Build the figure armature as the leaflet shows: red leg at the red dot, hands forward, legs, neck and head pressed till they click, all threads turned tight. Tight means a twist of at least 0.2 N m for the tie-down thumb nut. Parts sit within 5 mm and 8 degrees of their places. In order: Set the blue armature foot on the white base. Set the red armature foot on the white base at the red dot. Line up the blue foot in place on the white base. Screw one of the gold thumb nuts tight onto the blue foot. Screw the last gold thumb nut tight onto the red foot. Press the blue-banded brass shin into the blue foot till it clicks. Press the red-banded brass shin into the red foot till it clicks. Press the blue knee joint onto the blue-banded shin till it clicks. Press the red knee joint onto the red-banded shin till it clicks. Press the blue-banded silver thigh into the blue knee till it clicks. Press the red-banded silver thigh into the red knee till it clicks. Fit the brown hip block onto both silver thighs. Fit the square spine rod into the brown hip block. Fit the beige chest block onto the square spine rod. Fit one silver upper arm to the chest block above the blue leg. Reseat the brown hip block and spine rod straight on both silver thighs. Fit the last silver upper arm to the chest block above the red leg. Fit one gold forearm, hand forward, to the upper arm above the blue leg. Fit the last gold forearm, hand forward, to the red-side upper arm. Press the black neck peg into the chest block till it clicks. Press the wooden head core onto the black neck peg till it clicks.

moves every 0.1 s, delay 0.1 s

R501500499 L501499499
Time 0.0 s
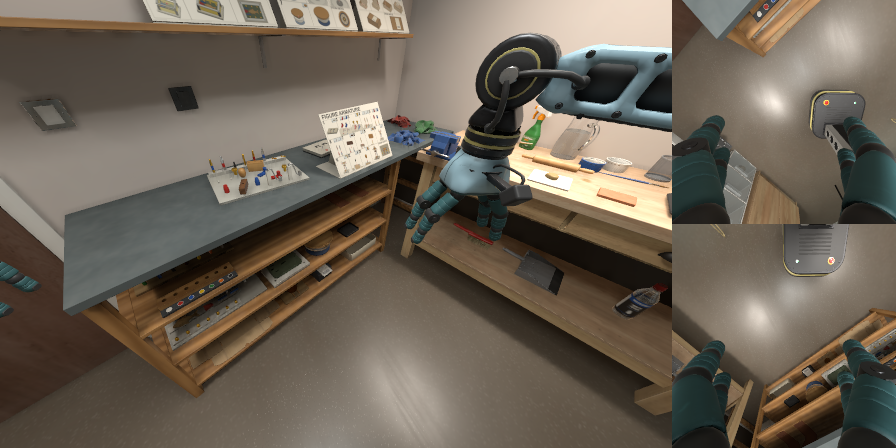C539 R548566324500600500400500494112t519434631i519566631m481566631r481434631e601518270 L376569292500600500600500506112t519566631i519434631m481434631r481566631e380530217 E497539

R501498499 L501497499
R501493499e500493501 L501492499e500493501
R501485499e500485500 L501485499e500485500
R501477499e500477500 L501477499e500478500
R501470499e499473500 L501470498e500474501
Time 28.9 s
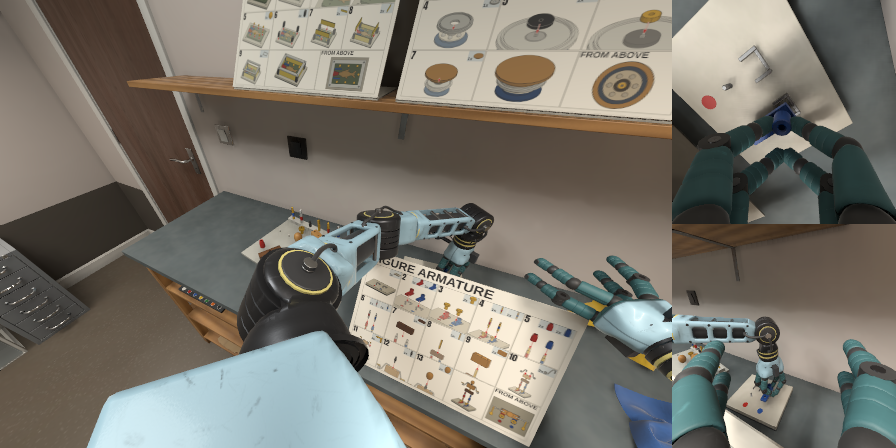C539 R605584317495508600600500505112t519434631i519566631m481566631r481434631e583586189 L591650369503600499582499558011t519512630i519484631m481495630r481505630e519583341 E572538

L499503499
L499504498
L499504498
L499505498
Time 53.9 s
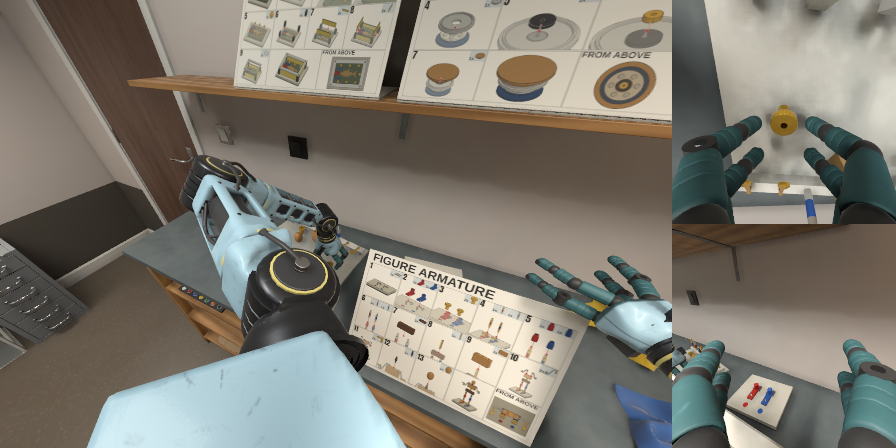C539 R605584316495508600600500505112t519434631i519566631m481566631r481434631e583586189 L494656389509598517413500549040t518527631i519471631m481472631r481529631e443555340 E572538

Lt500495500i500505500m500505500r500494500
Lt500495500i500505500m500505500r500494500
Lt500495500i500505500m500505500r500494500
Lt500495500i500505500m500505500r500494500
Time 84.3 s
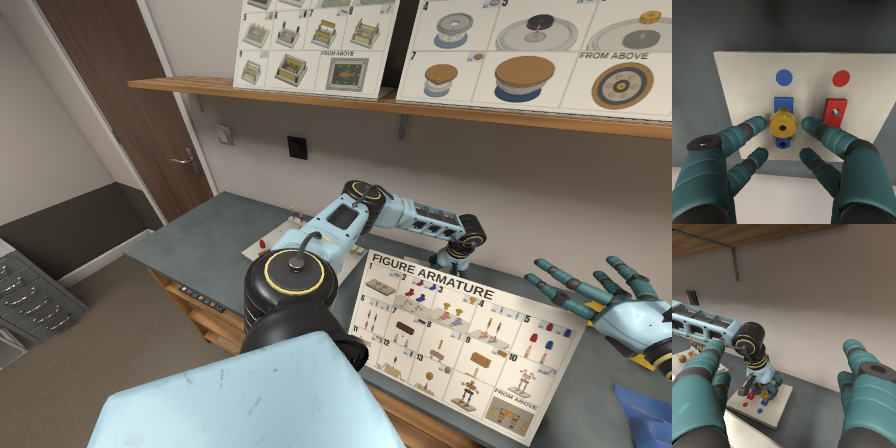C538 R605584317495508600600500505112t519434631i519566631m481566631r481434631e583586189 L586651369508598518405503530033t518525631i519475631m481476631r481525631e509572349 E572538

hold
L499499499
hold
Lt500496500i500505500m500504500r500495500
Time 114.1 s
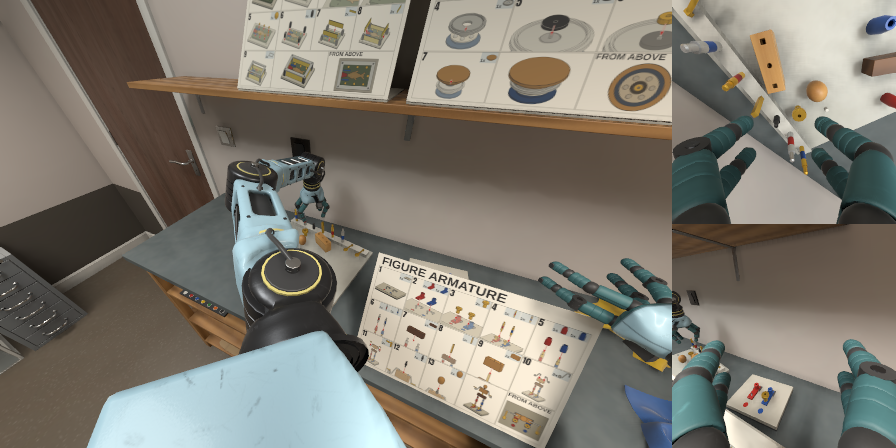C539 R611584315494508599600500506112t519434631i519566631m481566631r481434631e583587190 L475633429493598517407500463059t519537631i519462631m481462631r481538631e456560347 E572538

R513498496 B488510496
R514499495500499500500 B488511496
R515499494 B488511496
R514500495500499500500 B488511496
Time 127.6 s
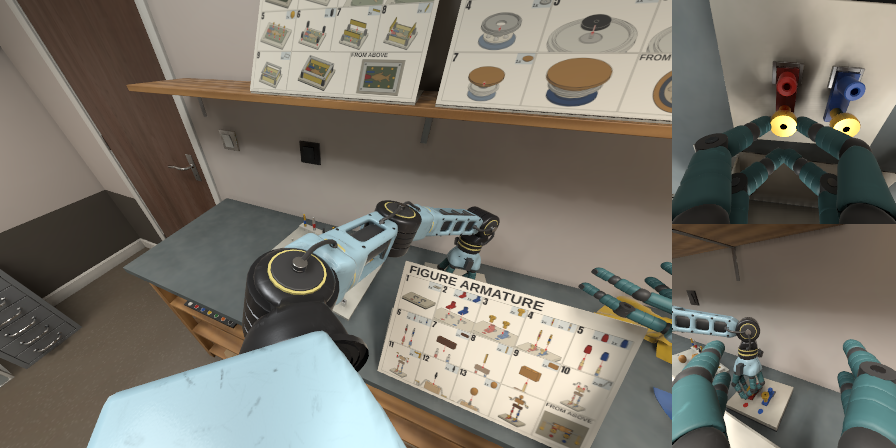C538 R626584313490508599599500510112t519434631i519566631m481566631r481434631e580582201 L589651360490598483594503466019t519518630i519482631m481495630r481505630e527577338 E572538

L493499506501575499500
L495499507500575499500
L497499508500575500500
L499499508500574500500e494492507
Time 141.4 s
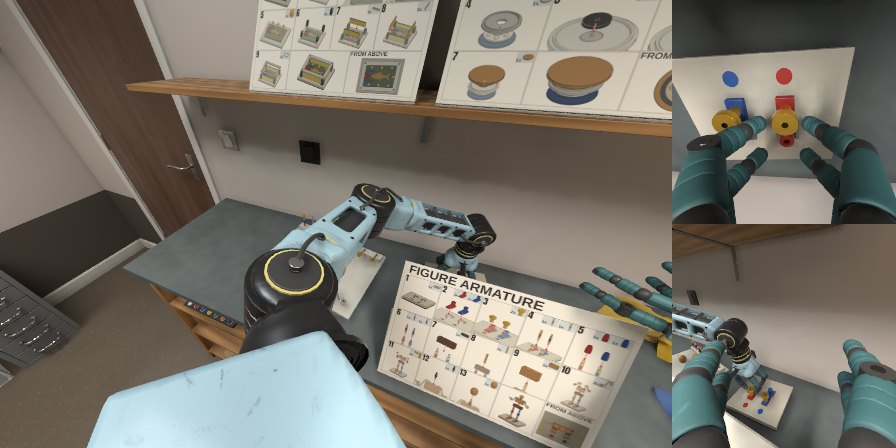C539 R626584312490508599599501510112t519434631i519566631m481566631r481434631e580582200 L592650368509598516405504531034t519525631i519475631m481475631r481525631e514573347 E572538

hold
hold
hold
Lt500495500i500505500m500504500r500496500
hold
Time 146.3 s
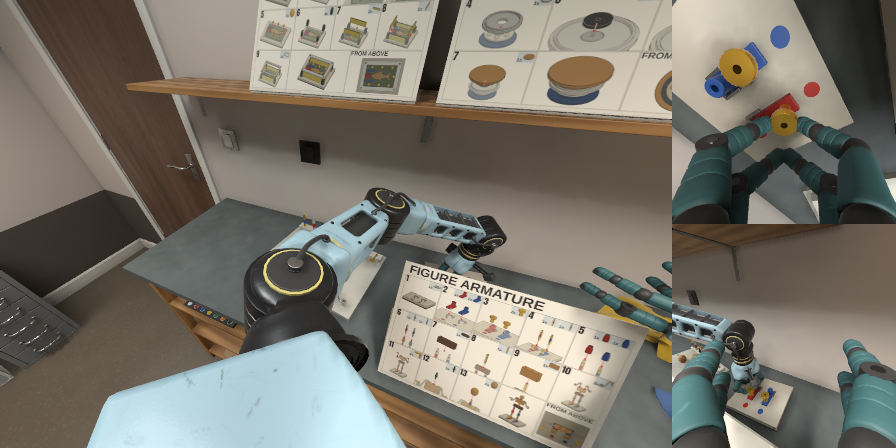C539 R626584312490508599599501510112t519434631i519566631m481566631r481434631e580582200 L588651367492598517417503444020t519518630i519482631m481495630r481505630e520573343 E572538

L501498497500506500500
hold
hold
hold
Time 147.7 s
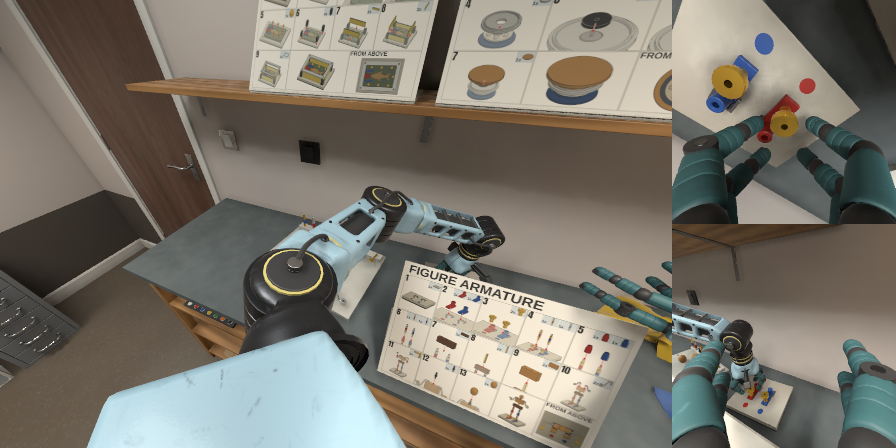C539 R626584312490508599599501510112t519434631i519566631m481566631r481434631e580582200 L588651367495598518409503458038t519528631i519473631m481478631r481523631e519573344 E572538

L496492495500464500500e511497493
L494492494500448500500m500499500
L494494492501436500500
L496496490501431500500
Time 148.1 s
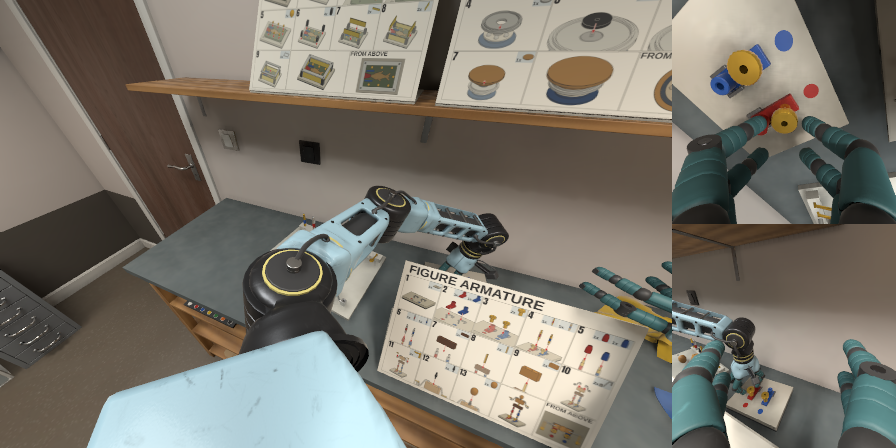C539 R626584312490508599599501510112t519434631i519566631m481566631r481434631e580582200 L587649366489598515430503429033t519525631i519475631m481476631r481524631e521572343 E572538

L497498489501430500500
L499498489501429500500
L500499489500429500500
L502499490500429501500
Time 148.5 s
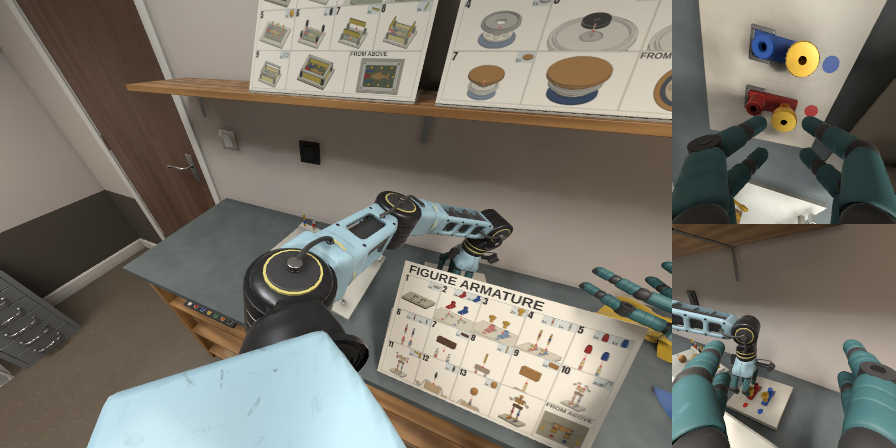C538 R626584312490508599599501510112t519434631i519566631m481566631r481434631e580582200 L586648363482598502505503400033t519525631i519475631m481475631r481525631e525573339 E572538

L504499491500430501500
L505498492501430501500
L506499493501429500500
L506499495501429500500
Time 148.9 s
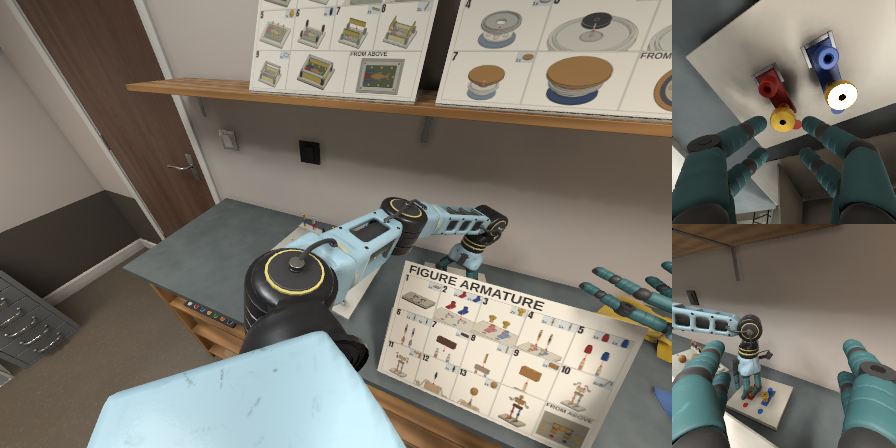C538 R626584312490508599599501510112t519434631i519566631m481566631r481434631e580582200 L588648360485598487578504437033t519525631i519475631m481475631r481525631e527575337 E572538

L507499497500429500500
L508498500500429500500
L507498502500429500500
L507499503500429500500
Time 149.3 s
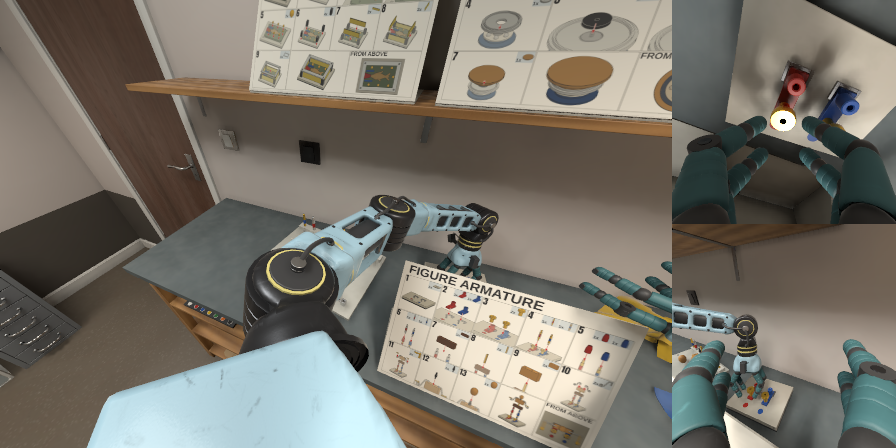C539 R626584312490508599599501510112t519434631i519566631m481566631r481434631e580582200 L591648359499598481599504517033t519525631i519475631m481475631r481525631e522575341 E572538

L505499504500429500500
L504499506500429500500e484494509
L502498507500429500500
L501498507500429500500
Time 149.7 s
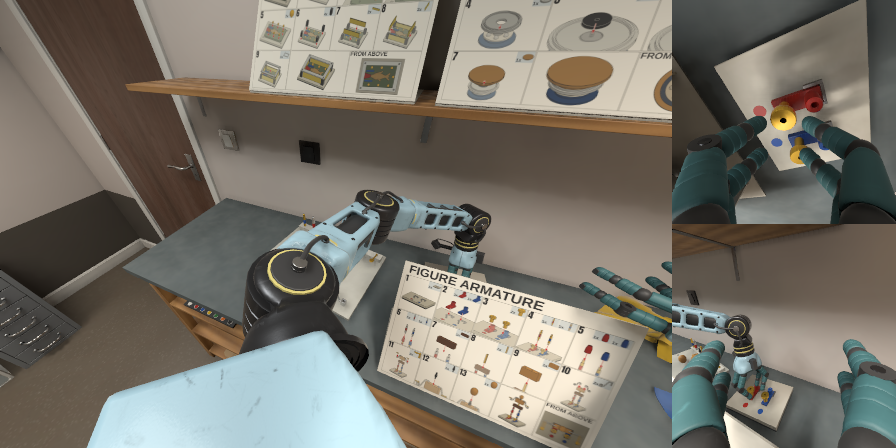C539 R626584312490508599599501510112t519434631i519566631m481566631r481434631e580582200 L594649361514598487553504585033t519525631i519475631m481475631r481525631e515575345 E572538

L499499507500429500500
L497499507500429500500
L495500507500429500500
L493502506501429500500
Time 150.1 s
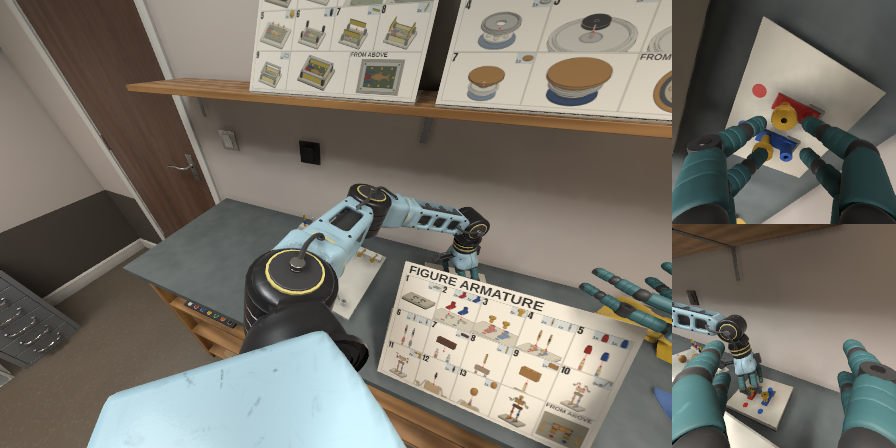C539 R626585312490508599599501510112t519434631i519566631m481566631r481434631e580582200 L594649365518598501472504596033t519525631i519475631m481475631r481525631e512573347 E572538

L493504505501433500500
L493506503501441500500
L494505501501456500500
L496503499500475500500
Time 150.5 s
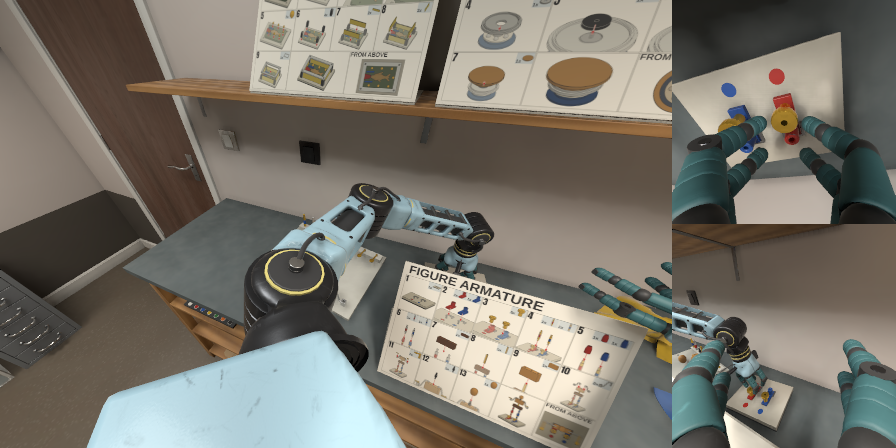C539 R626584312490508599599501510112t519434631i519566631m481566631r481434631e580582200 L592650367512598514412504547033t519525631i519475631m481475631r481525631e513573347 E572538

hold
L498499499500497499500
hold
hold
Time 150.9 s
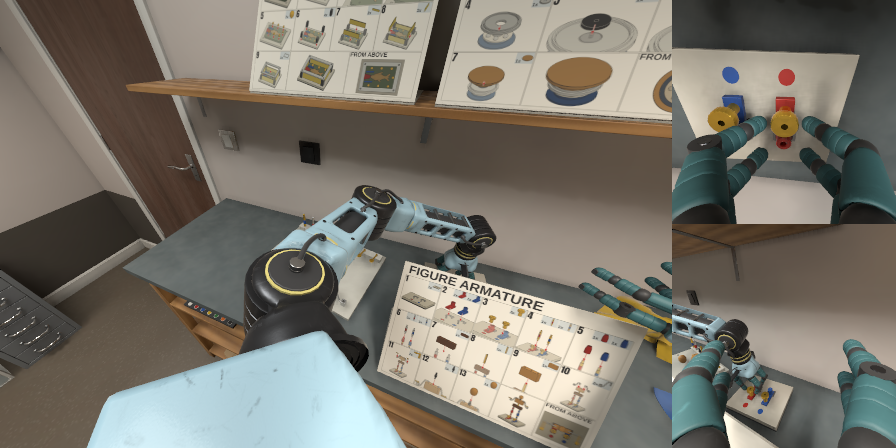C539 R626584312490508599599501510112t519434631i519566631m481566631r481434631e580582200 L591651368508598516404504527033t519525631i519475631m481475631r481525631e514573346 E572538

hold
Lt500496500i500505500m500504500r500495500
hold
L500499498500501500500t500496500m500504500r500495500
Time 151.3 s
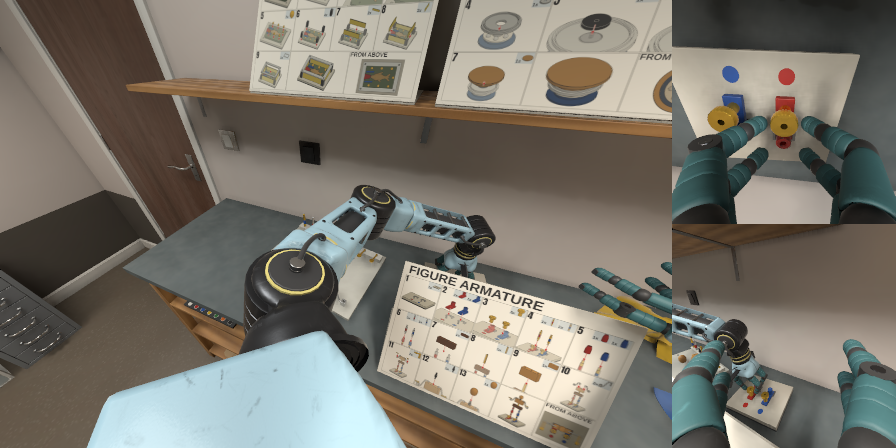C539 R626584312490508599599501510112t519434631i519566631m481566631r481434631e580582200 L591651368509598517404504526030t519523631i519477631m481477631r481523631e514573347 E572538

Lt500496500i500505500m500504500r500495500
Lt500496500i500505500m500504500r500495500
Lt500501500m500504500r500495500
L499499499500501500500i500499500m500504500r500495500
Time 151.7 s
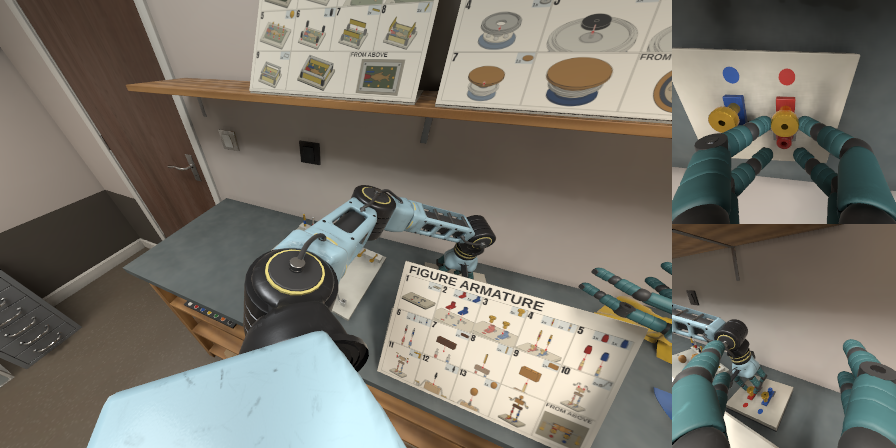C539 R626584312490508599599501510112t519434631i519566631m481566631r481434631e580582200 L592651368509598516404504527023t519520631i519481631m481481631r481517631e514573346 E572538

Lm500504501r500495500
Lm500504500r500495500
Lm500504500r500495500
L499498498501501500500m500505500r500495500
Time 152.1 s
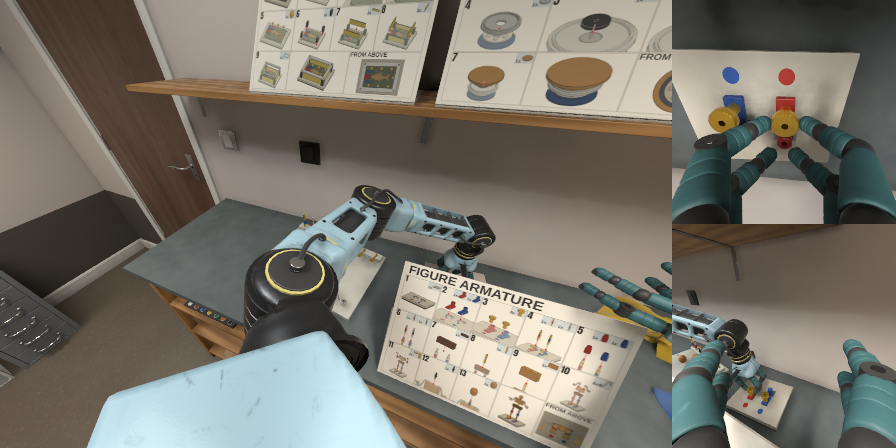C539 R626584312490508599599501510112t519434631i519566631m481566631r481434631e580582200 L591651368509598516404504528026t519522631i519480631m481486631r481512631e514573346 E572538

Lm500505500r500495500
Lm500505500r500495500
Lm500505500r500496500
Lm500505500
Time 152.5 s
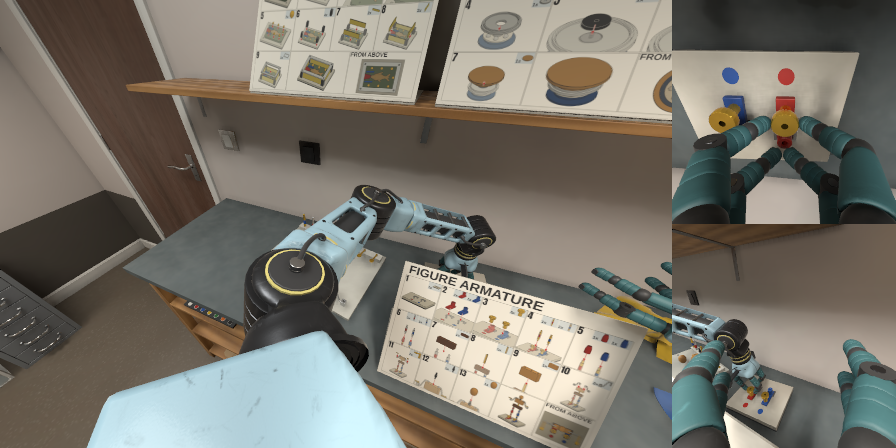C539 R626584312490508599599501510112t519434631i519566631m481566631r481434631e580582200 L592651368509598517404504529026t519522631i519480631m481491631r481506631e514573346 E572538

L499499499500503500500t500496499i500507498m500506497r500494497
L501499498500512500500t500487496i500521492m500519490r500481489
L502499497500524500500t500496500i500502500m500503499r500498499
L504499496500541500500t500494498i500510496m500511495r500489495
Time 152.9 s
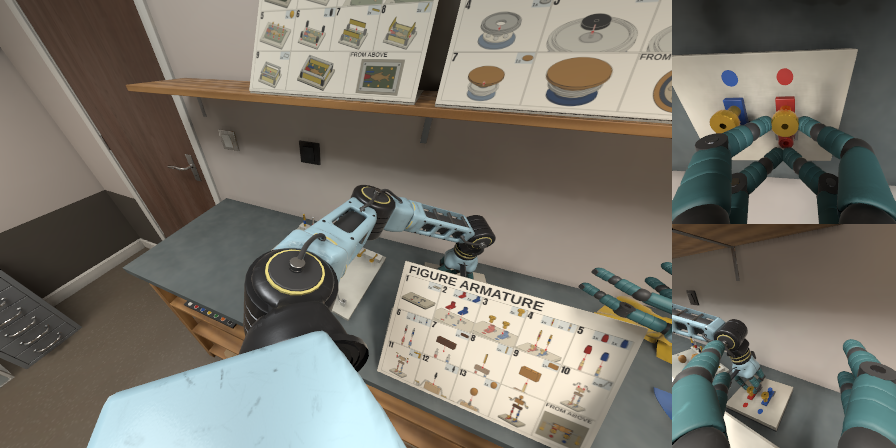C539 R626584312490508599599501510112t519434631i519566631m481566631r481434631e580582200 L592651367510598516407504536021t519520630i519482631m481494631r481505631e514573347 E572538

L505499494499556500500t500486495i500523490m500523487r500477487e499499501
L505499492499566500500t500477489i500535480m500534476r500466475
L504499491500569499500
L503498490500570499500
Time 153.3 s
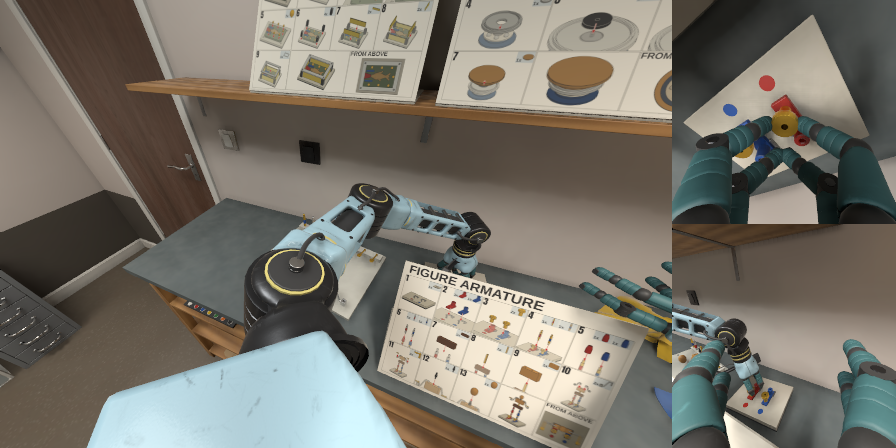C539 R626584312490508599599501510112t519434631i519566631m481566631r481434631e580582200 L594651366517598506448504585019t519518630i519483631m481494631r481504631e513573347 E572538

L501498490500571499500
L499498490500571499500
L497498490500571499500
L496498491500571499500
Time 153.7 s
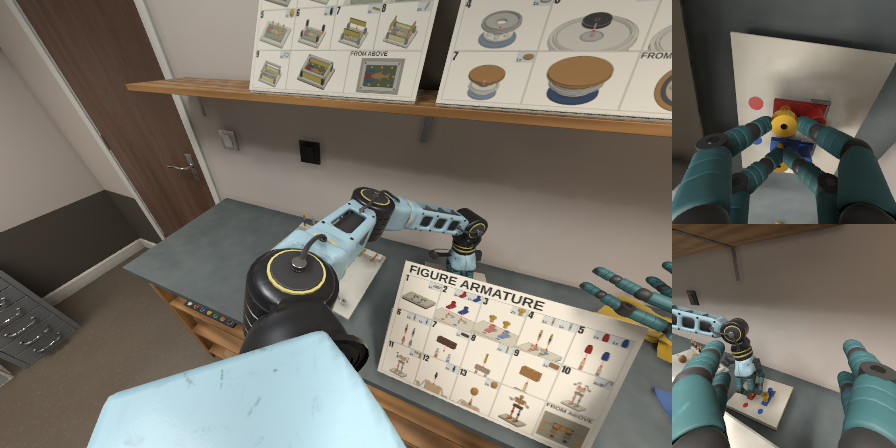C539 R626584312490508599599501510112t519434631i519566631m481566631r481434631e580582200 L595651362517598491528504596019t519518630i519482631m481494631r481504631e514574346 E572538

L494498491500571500500
L493498493500571500500
L492498494500571499500
L491498496500571499500
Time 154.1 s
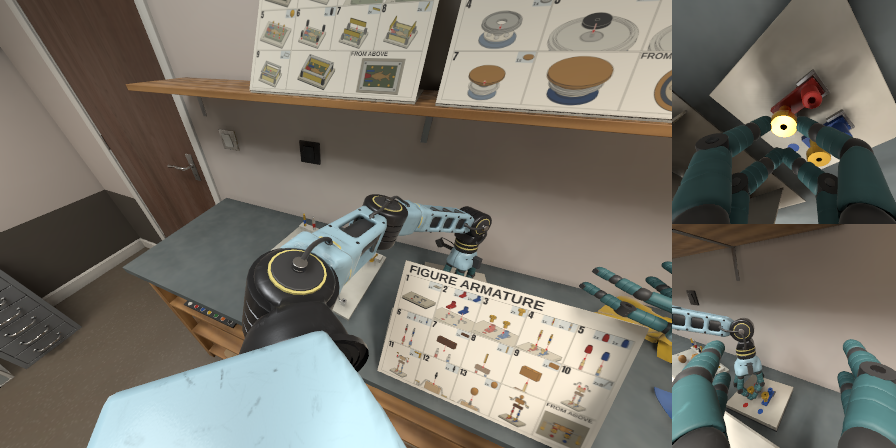C538 R626584312490508599599501510112t519434631i519566631m481566631r481434631e580582200 L592651360504598481590504543019t519517629i519482631m481494631r481504631e520576342 E572538

L491498498500571499500
L491498500501571500500t499480492i500535480
L491498501501571500500
L492498503501571500500
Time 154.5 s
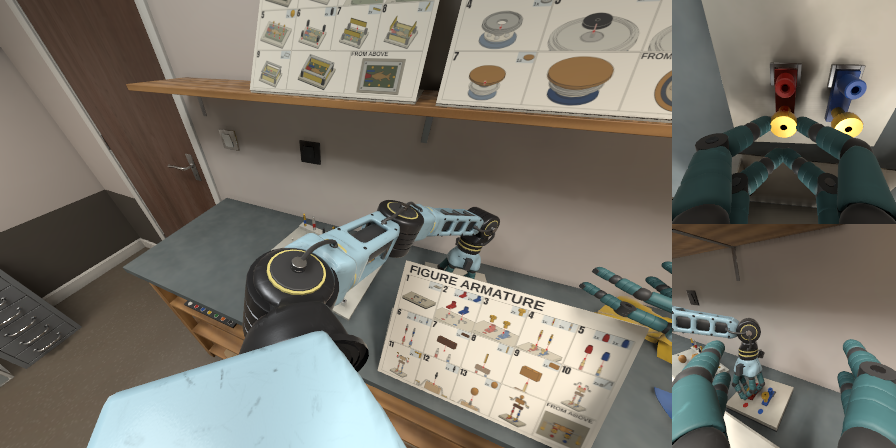C538 R626584312490508599599500510112t519434631i519566631m481566631r481434631e581582201 L589651360489598483592503462019t519518629i519482631m481494631r481504631e527577338 E572538

L493498505500571499500
L495498506500571500500
L496498507500571500500
L498498507500571500500
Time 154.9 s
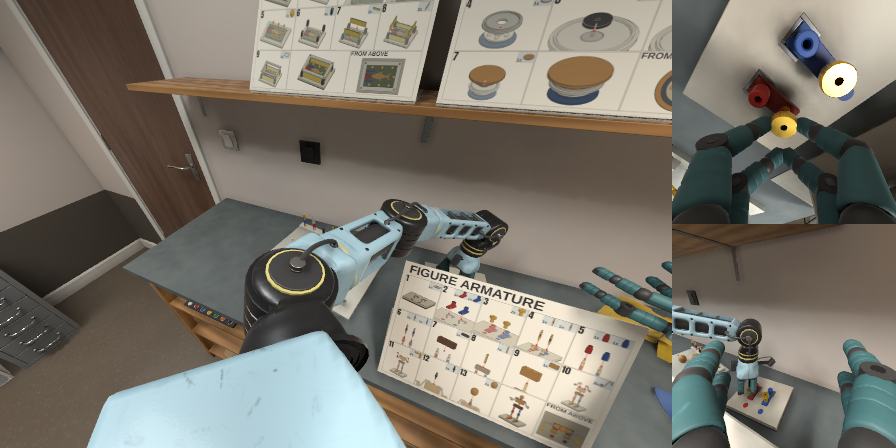C539 R626584312490508599599501510112t519434631i519566631m481566631r481434631e580582200 L587651362481598496534503406019t518518630i519482631m481494631r481504631e528576337 E572538

L500498507500571499500
L502498507500571499500
L503498507500570499500
L504498505500563500500e490493508
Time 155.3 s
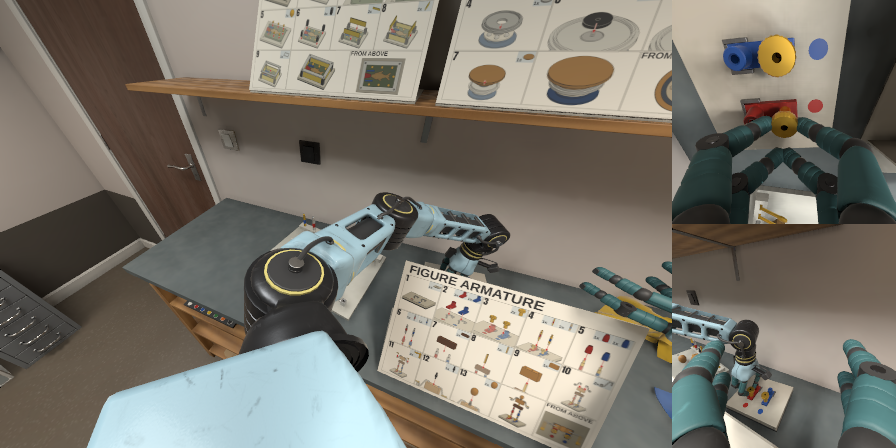C539 R626584312490508599599501510112t519434631i519566631m481566631r481434631e580582200 L587651365485598511453503412019t518518630i519482631m481494631r481504631e524574340 E572538

L504498503500552500500
L503498501500534500500
hold
hold
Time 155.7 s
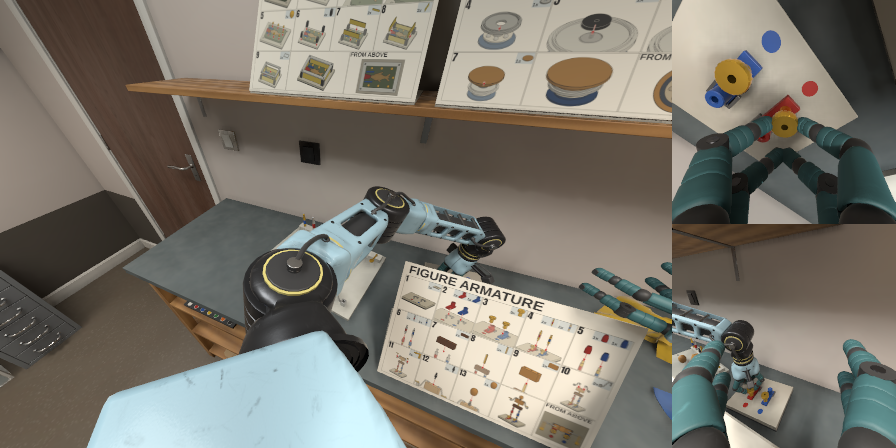C539 R626585312490508599599501510112t519434631i519566631m481566631r481434631e580582200 L588652367494598518413503451019t518518630i519483631m481494631r481504631e520573343 E572538

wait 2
Lt501484493i499527486m500526483r500474483
Lt500494498i500510496m500510495r500491495
Lt500501500i500499500m500499500r500501500
Lt500503500i500497500m500497500r500503500
Lt500505500i500495500m500495500r500505500
Lt500510500i500491500m500484500r500518500
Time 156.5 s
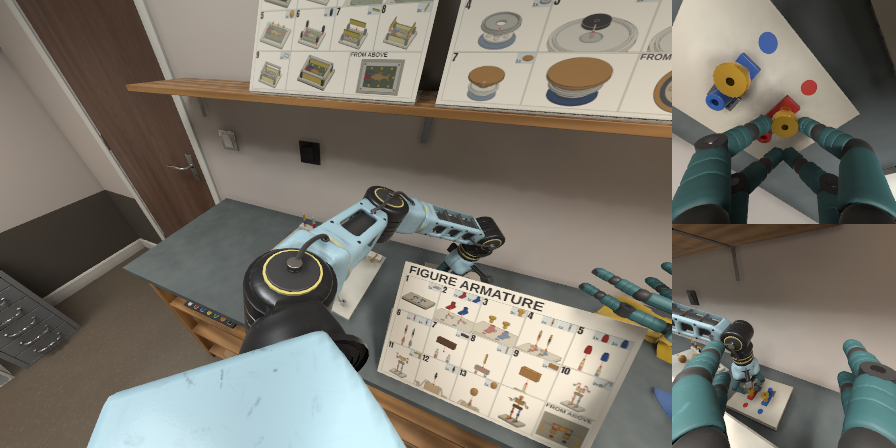C539 R626585312490508599599501510112t519434631i519566631m481566631r481434631e580582200 L588651367494598518412503453024t518521630i519481631m481492631r481506631e520572343 E572538

Lt500508501m500484500
Lt500502501i500497500
L498499499500498500500t500497501i500501500r500507500
L497496498500487500500t500496500
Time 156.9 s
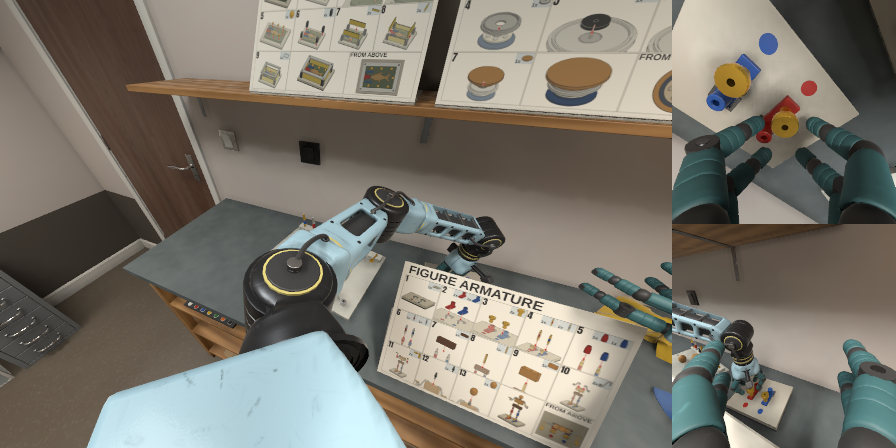C538 R626585312490508599599501510112t519434631i519566631m481566631r481434631e580582200 L588651367494598518412503453040t518529631i519473631m481478631r481522631e520572344 E572538

L496493496500473500500
L495492494501456500500
L495492492501442500500
L495495490501434500500
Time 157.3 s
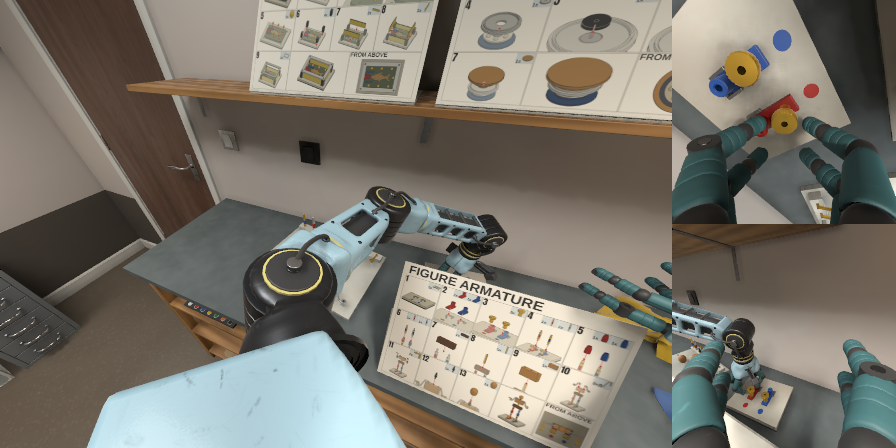C539 R626585312490508599599501510112t519434631i519566631m481566631r481434631e580582200 L587650366490598515427503431034t518525631i519475631m481475631r481524631e521572343 E572538

L496497489500431500500
L498498489500430501500
L500499489500430501500
L502499490501430501500
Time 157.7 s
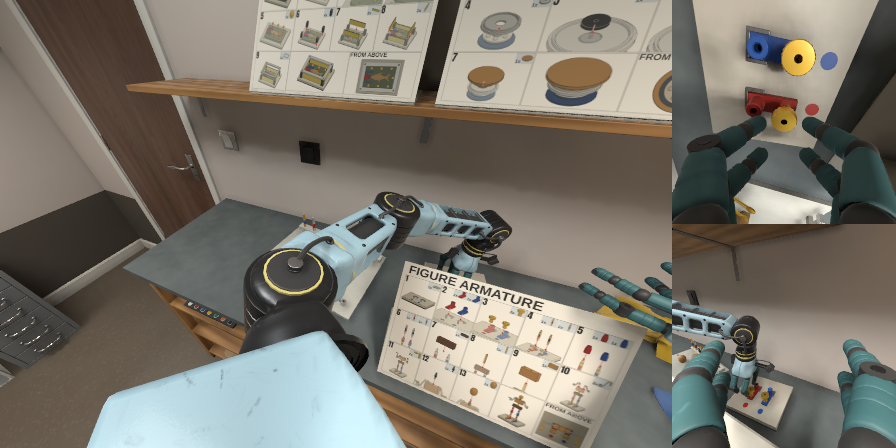C538 R626585312490508599599501510112t519434631i519566631m481566631r481434631e580582200 L586649363482598503499503400034t518525631i519475631m481475631r481524631e525574339 E572538

L503499490501430500500
L505499491501430500500
L505498493501430500500
L507498495500430500500
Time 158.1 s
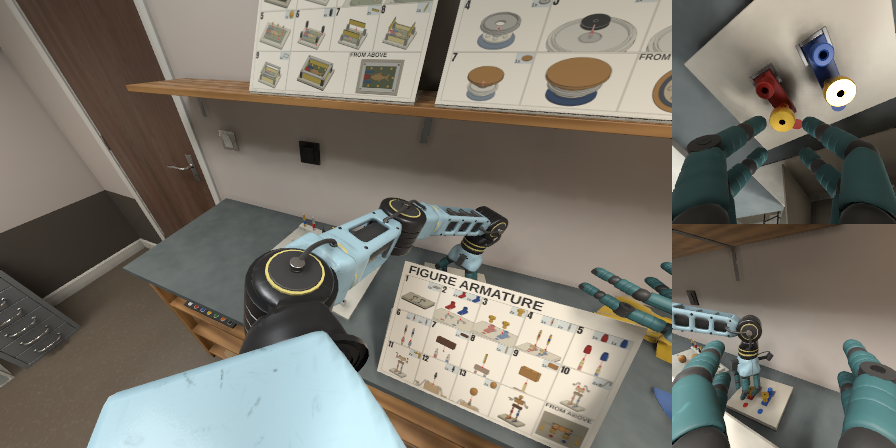C538 R626585312490508599599501510112t519434631i519566631m481566631r481434631e580582200 L588649360485598488573503432034t518525631i519475631m481475631r481524631e527575338 E572538

L507498497500430500500
L507499499500430500500
L507499500500430500500
L507499502500430500500
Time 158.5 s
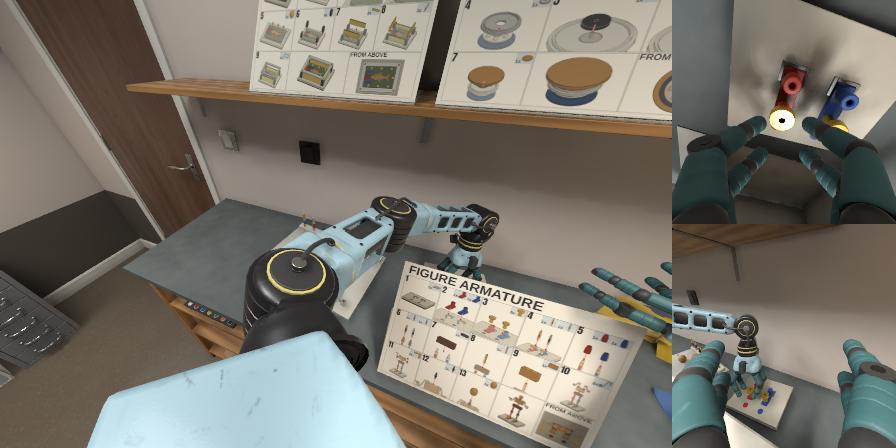C539 R626585312490508599599501510112t519434631i519566631m481566631r481434631e580582200 L591649359498598481600504509034t518525631i519475631m481475631r481524631e523576341 E572538

L506498504500429500500e483496511
L505499505500429500500e485494510
L503499506500429500500
L501499507500430500500
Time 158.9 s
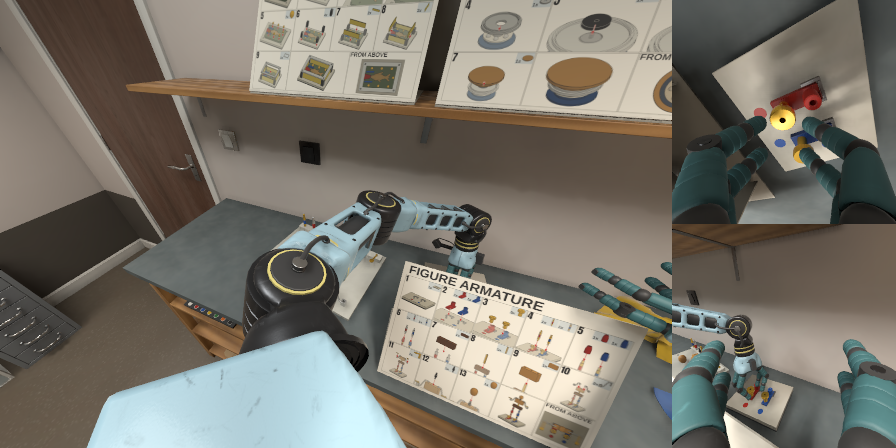C539 R626584312490508599599501510112t519434631i519566631m481566631r481434631e580582200 L594649361512598486560503580034t518525631i519475631m481475631r481524631e516575345 E572538

L499499508500430500500
L498498508500430499500
L496499507500429499500
L494501506500429500500
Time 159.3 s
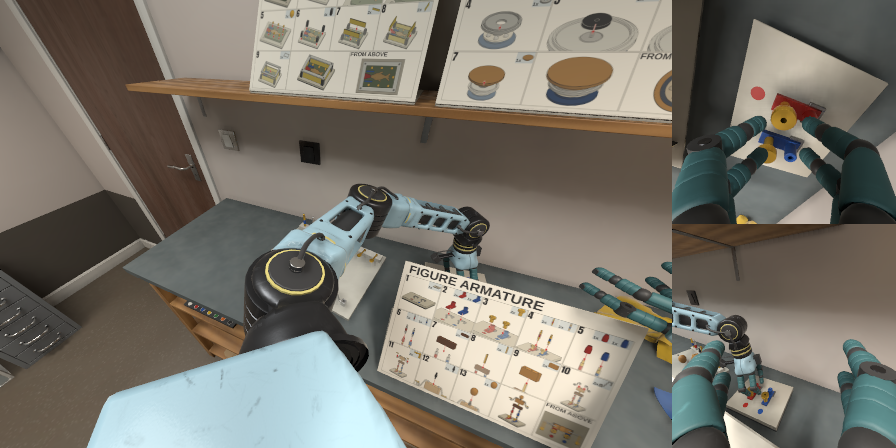C539 R626584312490508599599501510112t519434631i519566631m481566631r481434631e580582200 L595649364519598500481503598034t518525631i519475631m481475631r481524631e512573347 E572538

L493504505500430500500
L493505503500438500500
L493505502501448500500
L495503500501466500500
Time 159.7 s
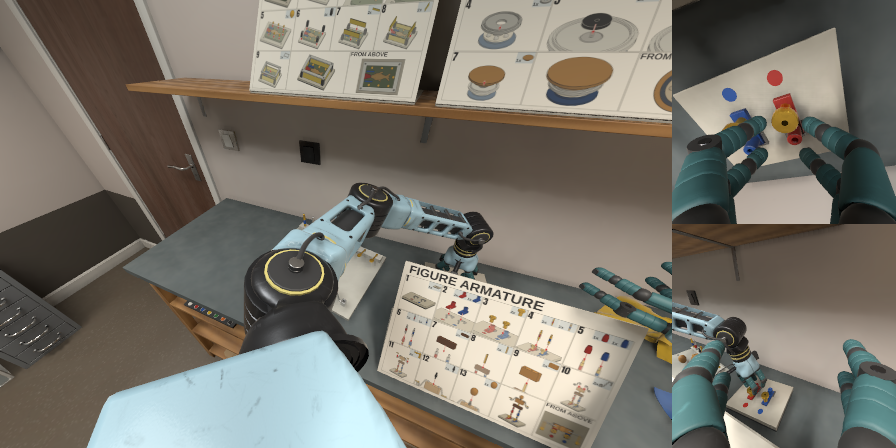C539 R626584312490508599599501510112t519434631i519566631m481566631r481434631e580582200 L593650367513598513416504554034t518525631i519475631m481475631r481524631e513572347 E572538

hold
L498500499
L498499499500499500500
hold
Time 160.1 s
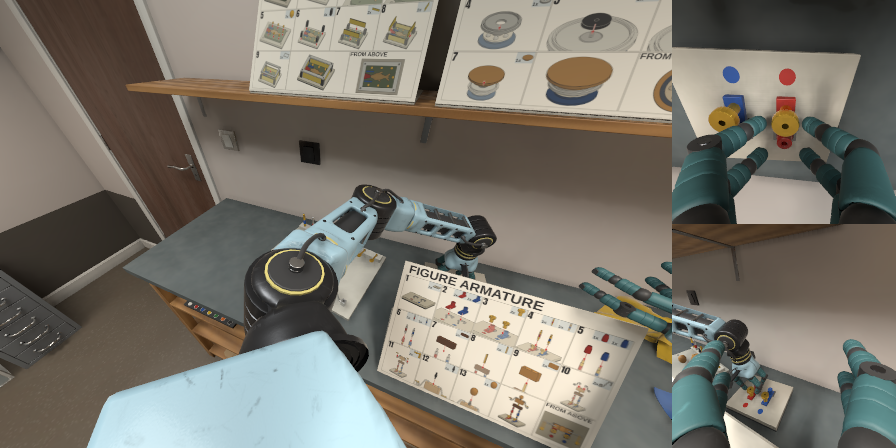C539 R626584312490508599599501510112t519434631i519566631m481566631r481434631e580582200 L591651368508598517404504527034t518525631i519475631m481475631r481524631e514573346 E572538

hold
Lt500495500i500505500m500505500r500494500
hold
L500499498500501500500t500495500m500505500
Lt500495500i500505500m500505500r500494500
